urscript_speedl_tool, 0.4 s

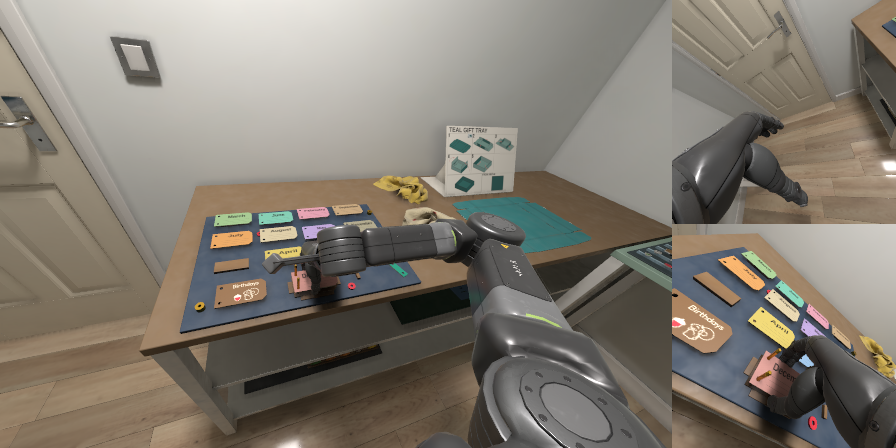R -13 435 343, -1 100 1, -30 -2 95, 53, tips 15 13 124, 24 81 125, 6 81 125, -10 43 56, -22 41 51. L -555 182 -104, 0 100 0, 61 0 -80, 96, tips 15 12 123, 21 -106 124, 4 -106 125, -13 -107 122, -28 -104 102. Base. Head -38 30. Camera 471, 6 61 79, 99 -11 0

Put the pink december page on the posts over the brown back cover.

speedl(in_tool([0.000, 0.000, 0.014, -0.01, -0.02, 0.00]), a=5) # right
rq_move(153) # right
set_thumb([0.000, 0.000, 0.000]) # right
set_index([0.000, 0.000, 0.000]) # right
set_middle([0.000, 0.000, 0.000]) # right
set_ring([0.000, 0.000, 0.000]) # right
set_little([0.000, 0.000, 0.000]) # right
speedl(in_tool([0.000, 0.000, 0.000, 0.00, 0.00, 0.00]), a=5) # left
rq_move(0) # left
set_thumb([0.000, 0.000, 0.000]) # left
set_index([0.000, 0.000, 0.000]) # left
set_middle([0.000, 0.000, 0.000]) # left
set_ring([0.000, 0.000, 0.000]) # left
set_little([0.000, 0.000, 0.000]) # left
set_base([0.000, 0.000, 0.000])
set_head([0.00, 0.00])
